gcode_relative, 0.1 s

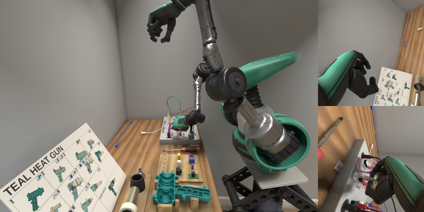R 400 -226 76, -11 -73 -68, 98 -19 5, 1, tips 17 34 106, 19 57 108, 6 44 66, -10 42 59, -21 41 53. L 480 134 568, 34 20 -92, -72 68 -13, 13, tips 17 -27 107, 17 -66 107, 6 -44 75, -10 -40 66, -21 -39 59. Base. Camera 412 848 536, 10 -96 -27, -99 -9 -5

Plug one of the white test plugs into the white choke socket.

T1 G91 G1 X-0.4 Y-0.6 Z-2.4 A0.0 B0.0 C0.0 S0.6
T2 G91 G1 X0.0 Y0.0 Z0.0 A0.0 B0.0 C0.0 S12.5
